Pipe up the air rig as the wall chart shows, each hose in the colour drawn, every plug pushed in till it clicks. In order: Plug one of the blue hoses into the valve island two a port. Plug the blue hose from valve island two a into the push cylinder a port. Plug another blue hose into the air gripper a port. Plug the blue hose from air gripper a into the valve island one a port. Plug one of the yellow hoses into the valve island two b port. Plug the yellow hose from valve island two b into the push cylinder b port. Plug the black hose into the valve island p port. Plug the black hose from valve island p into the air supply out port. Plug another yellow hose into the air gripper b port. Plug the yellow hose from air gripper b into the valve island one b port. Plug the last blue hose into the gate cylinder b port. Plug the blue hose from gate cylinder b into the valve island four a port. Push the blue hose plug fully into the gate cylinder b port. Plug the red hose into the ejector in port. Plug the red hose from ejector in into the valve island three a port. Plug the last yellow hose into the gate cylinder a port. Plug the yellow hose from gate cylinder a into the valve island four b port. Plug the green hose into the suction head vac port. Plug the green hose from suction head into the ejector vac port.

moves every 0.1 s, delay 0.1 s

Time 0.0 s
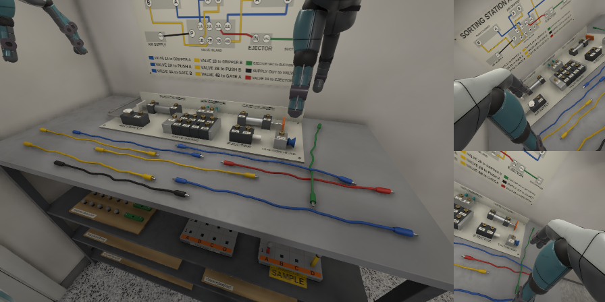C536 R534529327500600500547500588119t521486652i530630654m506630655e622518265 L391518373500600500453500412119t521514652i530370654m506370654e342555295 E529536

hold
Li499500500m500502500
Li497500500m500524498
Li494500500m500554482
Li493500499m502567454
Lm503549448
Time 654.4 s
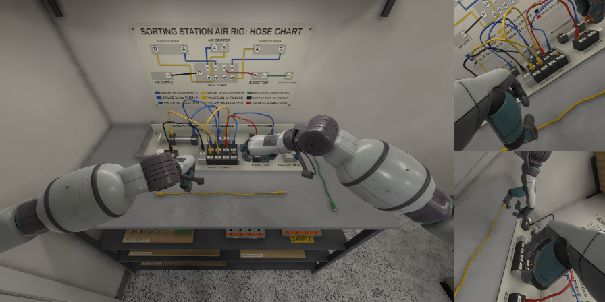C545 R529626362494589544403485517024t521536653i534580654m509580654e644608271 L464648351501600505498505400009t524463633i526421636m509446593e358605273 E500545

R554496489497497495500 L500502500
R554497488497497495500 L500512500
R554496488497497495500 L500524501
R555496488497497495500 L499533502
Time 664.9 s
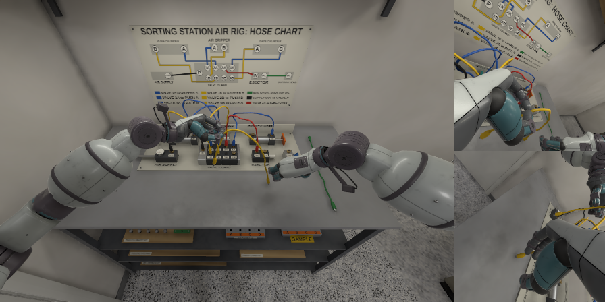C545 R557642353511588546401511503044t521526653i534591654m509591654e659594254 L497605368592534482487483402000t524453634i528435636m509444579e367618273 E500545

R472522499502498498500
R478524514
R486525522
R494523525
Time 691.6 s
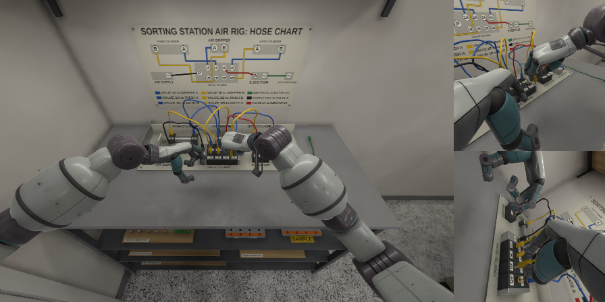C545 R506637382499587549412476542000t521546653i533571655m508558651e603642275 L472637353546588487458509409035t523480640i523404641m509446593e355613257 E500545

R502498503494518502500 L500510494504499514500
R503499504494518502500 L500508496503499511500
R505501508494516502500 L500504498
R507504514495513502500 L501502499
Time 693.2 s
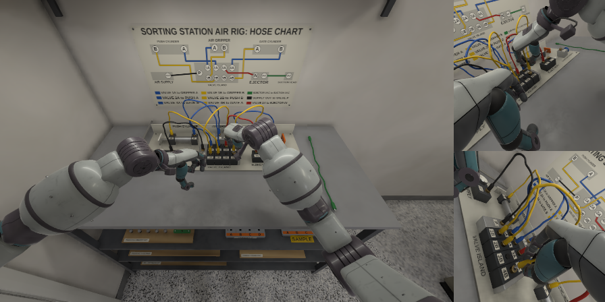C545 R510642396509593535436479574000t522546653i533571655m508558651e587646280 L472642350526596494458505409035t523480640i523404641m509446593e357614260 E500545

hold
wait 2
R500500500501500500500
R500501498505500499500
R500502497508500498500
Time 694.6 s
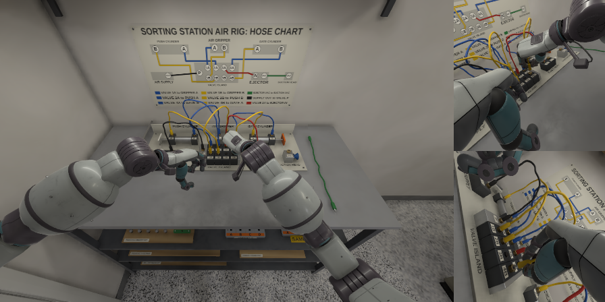C545 R510644395515578560435462566000t522546653i533571655m508558651e589652266 L472642350526596494458505409035t523480640i523404641m509446593e357614260 E500545

R500503500
R500502502
R500501504
R500502503
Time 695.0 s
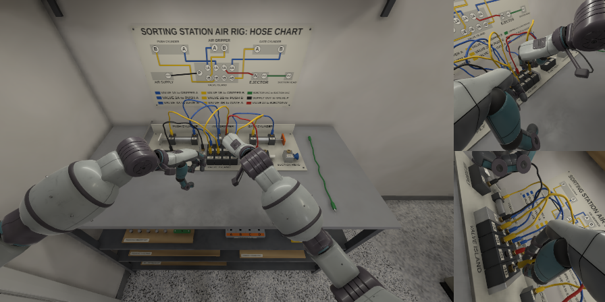C545 R510645395516574566434458563000t522546653i533571655m508558651e589654262 L472642350526596494458505409035t523480640i523404641m509446593e357614260 E500545

R500502503
R500502503
R501501504
R501501504
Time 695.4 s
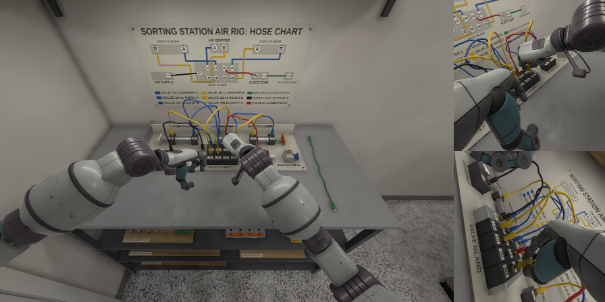C545 R510645396516574565434458563000t522546653i533571655m508558651e589654263 L472642350526596494458505409035t523480640i523404641m509446593e357614260 E500545

R500501503
R500502503
R500502503
R500500500t508519494i497480492
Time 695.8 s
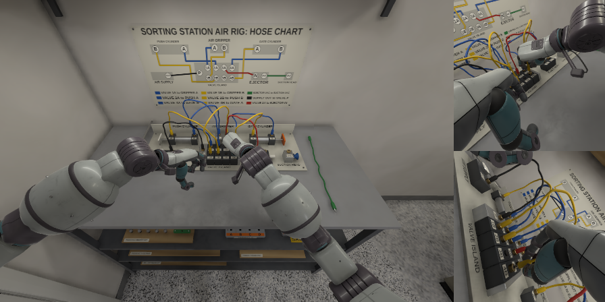C545 R510646398516574565434458563000t522546653i533571655m508558651e588654264 L472642350526596494458505409035t523480640i523404641m509446593e357614260 E500545

Rt502522492i498485495m500497499
hold
hold
hold
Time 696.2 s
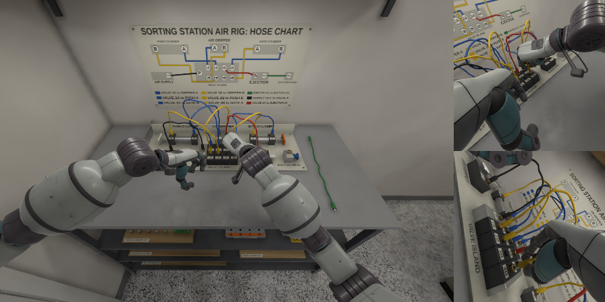C545 R510646397516574565434458563000t520548652i535572656m508558651e588654263 L472642350526596494458505409035t523480640i523404641m509446593e357614260 E500545

hold
R500501501
R500502502
R500503502
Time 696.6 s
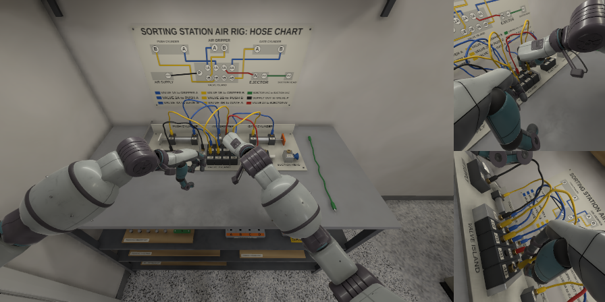C545 R510646398516574565434458563000t520548652i535572656m508558651e588654264 L472642350526596494458505409035t523480640i523404641m509446593e357614260 E500545

hold
R501505500
R501507500
R501507500500500500500
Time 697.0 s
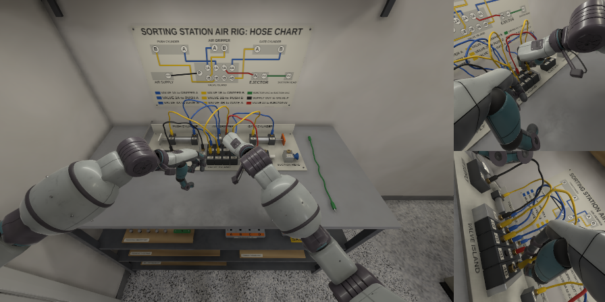C545 R510646398516574566434458563000t520548652i535572656m508558651e588654264 L472642350526596494458505409035t523480640i523404641m509446593e357614261 E500545

hold
hold
hold
hold
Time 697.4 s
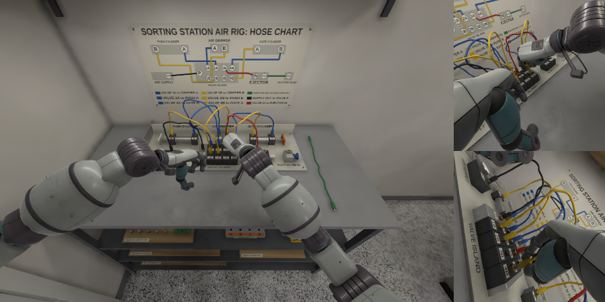C545 R510646398515573566434457562000t520549652i535572656m508559651e588654263 L472642350526596494458505409035t523480640i523404641m509446593e357614261 E500545

hold
hold
R500502501
R500499501
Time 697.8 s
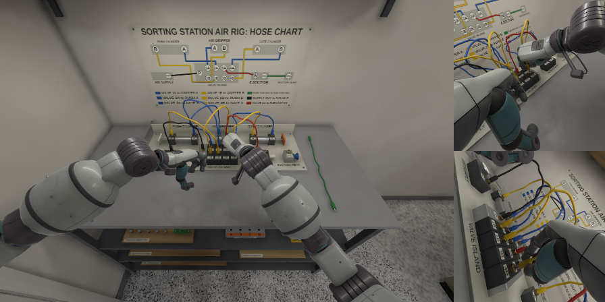C545 R510646398515573566434457562000t520549652i535572656m508559651e588654263 L472642350526596494458505409035t523480640i523404641m509446593e357614261 E500545

R499498499
R498498497
hold
hold
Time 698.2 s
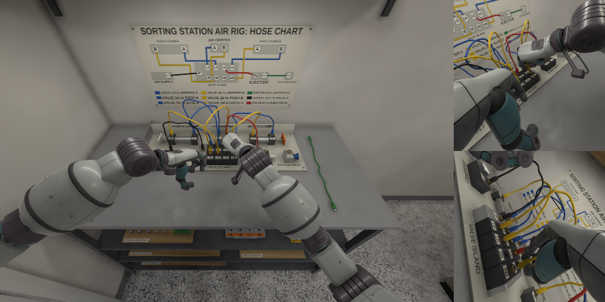C545 R510645397516574566434458563000t520548652i535572656m508559651e588654263 L472642350526596494458505409035t523480640i523404641m509446593e357614260 E500545

hold
R500501500
hold
hold
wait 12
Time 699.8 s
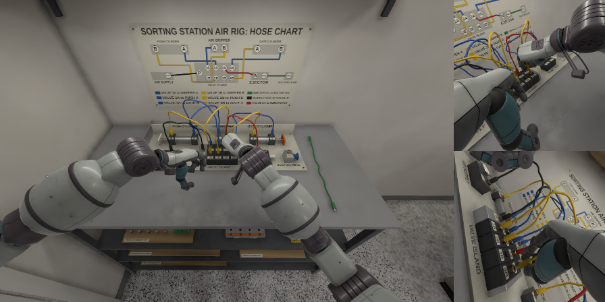C545 R509646397516574566434458563000t520548652i535572656m508559651e588654263 L472642350526596494458505409035t523480640i523404641m509446593e357614260 E500545

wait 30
R499501499
R499503499
R499504499
R500505500
R500506500
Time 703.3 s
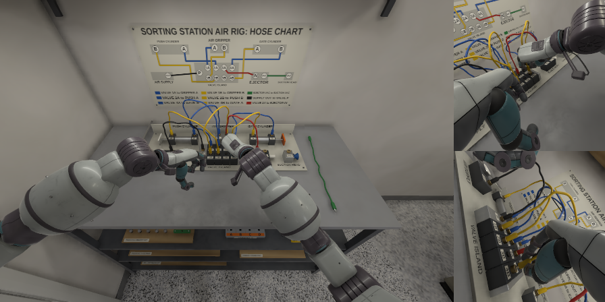C545 R509646396516574566434458563000t520548652i535572656m508559651e588654262 L472642350526596494458505409035t523480640i523404641m509446593e357614260 E500545

R501506500
hold
hold
hold
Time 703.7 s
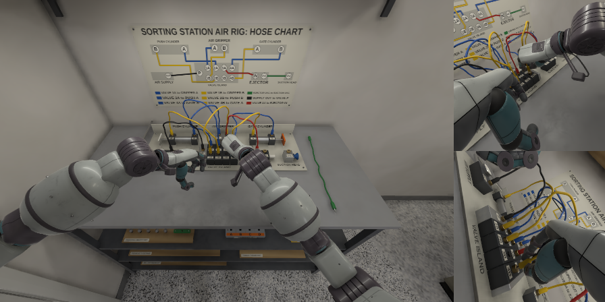C545 R509647396515574566434458562000t520549652i535572656m508559651e588655262 L472642350526596494458505409035t523480640i523404641m509446593e357614261 E500545

R502505502497500503500t506530487i495478492m499491495
R504505503495500507500t506533484i494476490m499489493
R505505504494501509500t506534484
R505506504495501509500m499489494
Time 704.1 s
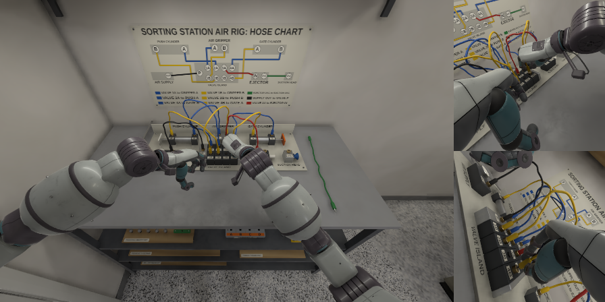C545 R509647397512576564436456564000t520550652i535572656m508558651e588654263 L472642350526596494458505409035t523480640i523404641m509446593e357614261 E500545

R503507503496500506500
R503508502497500503500i497475489
R502510501
R501512501498500501500
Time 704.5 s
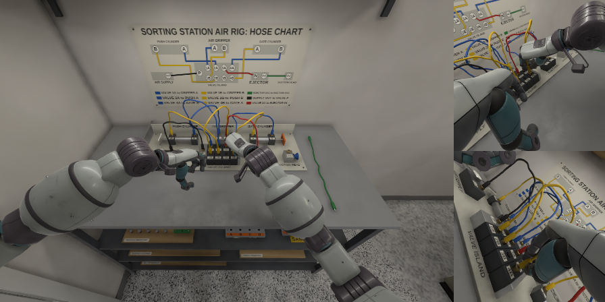C545 R510648397505580560441454566000t519550652i534572656m508558651e589654263 L472642350526596494458505409035t523480640i523404641m509446593e357614261 E500545

R501513501498500501500
R501514501498500501500i490478491m499487493
hold
hold
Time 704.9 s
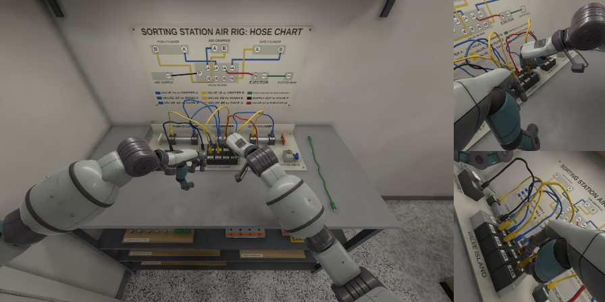C545 R511650398503581559442453567000t520551651i539570655m508559652e589654262 L472642350526596494458505409035t523480640i523404641m509446593e357614261 E500545

hold
hold
R500504501i492478491m500487493
R500500501t505520491i493484493m501495496
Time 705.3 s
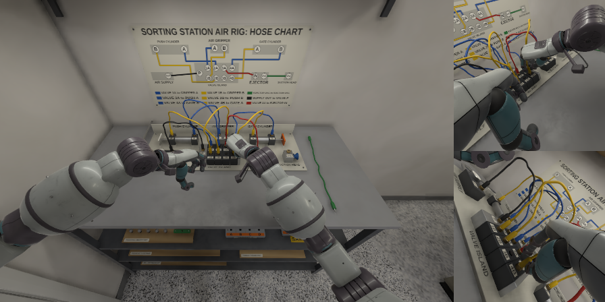C545 R511650397502581559442453567000t519552651i538571656m507559652e590654262 L472642350526596494458505409035t523480640i523404641m509446593e357614261 E500545

R500499501t503498499i496498497m501511501
R500500501t502484502i497513500m501522503
Rt502481502i498512500m501520503
Rt502481502i499510499m501514502
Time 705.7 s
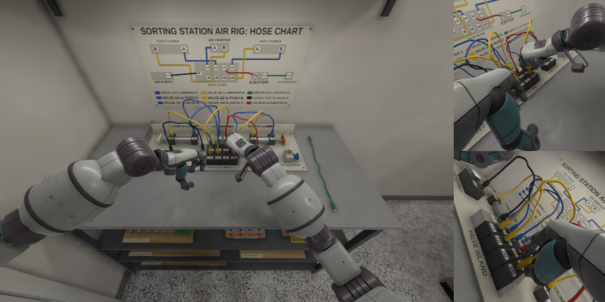C545 R511650397503581558442454567012t521544652i534578655m508574653e590654262 L472642350526596494458505409035t523480640i523404641m509446593e357614260 E500545

Rt501492501i499502499
Rt500499500
Rt500502500
R500499500i500499500
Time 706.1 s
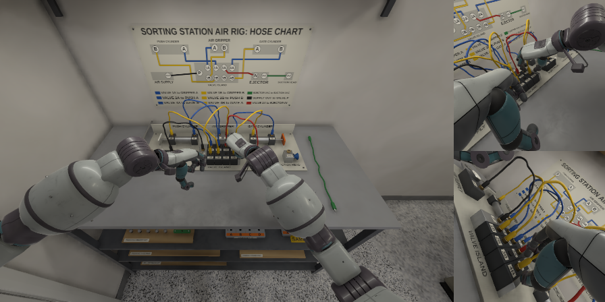C545 R511649397503581558442454567031t522532653i533583655m509582654e590654262 L472642350526596494458505409035t523480640i523404641m509446593e357614260 E500545

R499491499499495500500t500501500
R498482498499489500500
R496476496500484500500
R494478492500481501500
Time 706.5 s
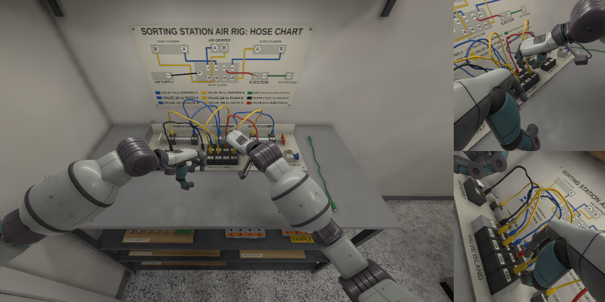C545 R510644397498581558435455561029t522533653i533583654m509583654e595651266 L472642350526596494458506409035t523480640i523404641m509446593e357614260 E500545

R490482488499480501500
R488485485499480501500
R487488482499481501500
R489489477499482501500
